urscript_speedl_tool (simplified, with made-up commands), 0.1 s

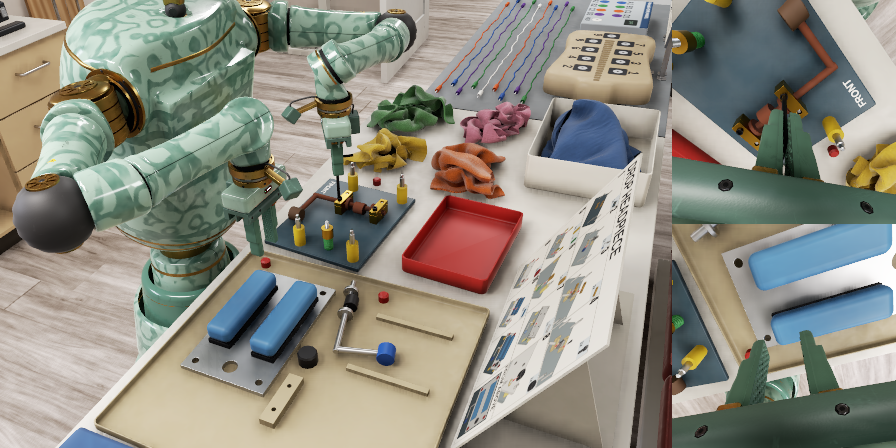R -153 606 830, 1 100 0, -49 1 -87, 30. L -32 619 1082, 0 100 1, -12 -1 99, 4. Base. Camera 737, -3 57 82, 100 6 0

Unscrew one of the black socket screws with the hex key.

right: speedl(in_tool([0.000, 0.000, 0.000, 0.00, 0.00, 0.00]), a=5)
right: rq_move(185)
left: speedl(in_tool([0.001, -0.001, 0.004, 0.00, 0.01, 2.23]), a=5)
left: rq_move(255)
set_base([0.000, 0.000, 0.00])
